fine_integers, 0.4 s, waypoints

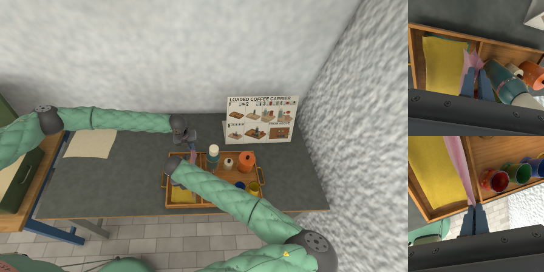R 577 -356 988, 8 -29 -95, 24 -92 30, 2. L 778 -304 988, 7 -29 -95, 24 -92 30, 8. Base. Camera 233 -463 1902, 57 10 -82, 22 -98 3
57655,-35616,98808,28145,3595,576,224,77844,-30353,98813,28136,3610,532,803,0,0,0

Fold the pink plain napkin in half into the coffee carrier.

57953,-36636,95866,27464,3492,718,487,78052,-31421,95808,27510,3549,616,734,2,-2,-2
